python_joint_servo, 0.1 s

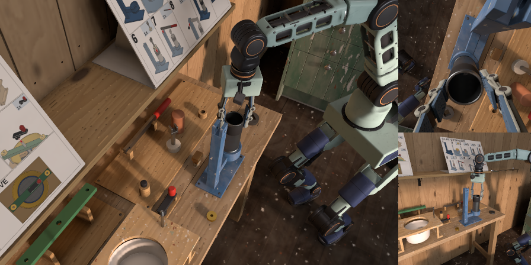R joints 9 23 1 76 0 81 104, 550 -75 193, 0 0 -100, 92 -39 0, 56. Torso joints 189. Base. Camera 1025 488 999, -35 -54 -77, -87 49 5
arm.servo_j([0.152, 0.404, 0.010, 1.322, 0.000, 1.411, 1.823])
arm.gripper.move(0.056)
torso.move(0.189)
base.move(0.000, 0.000, 0.000)

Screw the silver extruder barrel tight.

arm.servo_j([0.096, 0.409, -0.071, 1.319, 0.030, 1.418, 2.229])
arm.gripper.move(0.051)
